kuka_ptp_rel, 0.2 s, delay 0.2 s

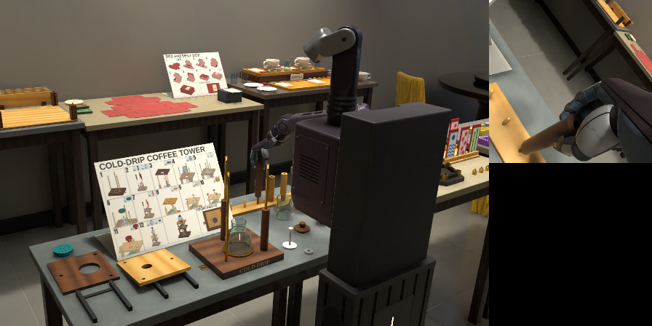R joints 88 42 -105 66 92 -38 5, 650 -231 161, 1 0 -100, 94 34 0, 16, tips 13 24 105, 20 54 105, 5 53 105, -8 34 51, -17 32 46. Torso joints 631. Base. Camera -735 813 777, 77 -54 -33, -57 -82 3

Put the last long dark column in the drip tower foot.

PTP_REL {A1 7.84, A2 0.49, A3 -2.89, A4 8.88, A5 -2.57, A6 -3.84, A7 10.25}
GRIP(1.9)
